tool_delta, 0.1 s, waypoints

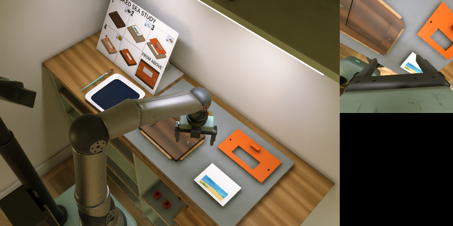R 87 1057 693, 0 100 0, 99 0 -12, 110. Base. Camera 1203, 0 79 61, 100 0 0

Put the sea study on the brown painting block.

R462535518500500462500 B500500500
